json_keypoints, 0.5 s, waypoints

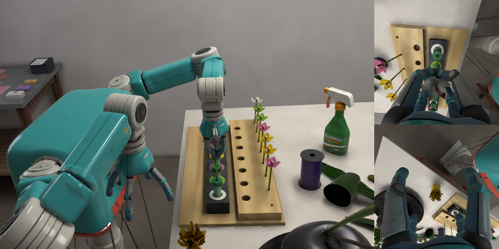R 270 -261 310, 0 0 -100, 0 100 0, 126, tips 0 -73 123, 72 0 123, 0 72 123, -72 0 123. L 397 65 220, 1 4 -100, -53 -84 -4, 0, tips 0 6 123, 5 0 122, 0 -7 124, -9 0 123. Base. Camera 562 -931 869, -21 85 -47, 98 20 -7
{"right": {"points": [270.8, -260.9, 429.9, 270.4, -333.9, 309.9, 270.4, -187.8, 310.0], "thumb": [0.0, -72.6, 123.2], "index": [72.4, 0.0, 123.3], "middle": [0.0, 72.4, 123.3], "ring": [-72.4, 0.0, 123.3]}, "left": {"points": [395.3, 59.7, 339.5, 391.3, 56.3, 219.2, 402.0, 73.2, 220.1], "thumb": [0.0, 5.8, 123.4], "index": [5.5, 0.0, 122.2], "middle": [0.0, -7.2, 123.6], "ring": [-8.7, 0.0, 123.5]}, "base": [0.0, 0.0, 0.000]}

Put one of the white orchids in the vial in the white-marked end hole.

{"right": {"points": [271.2, -261.0, 429.8, 270.7, -334.0, 309.7, 270.8, -187.9, 309.8]}, "left": {"points": [394.7, 59.3, 258.1, 390.8, 55.8, 137.8, 401.3, 72.8, 138.7], "thumb": [0.0, -5.4, 116.3], "index": [-5.4, 0.0, 116.3], "middle": [-1.0, 9.8, 113.6], "ring": [7.6, 0.0, 114.2]}}
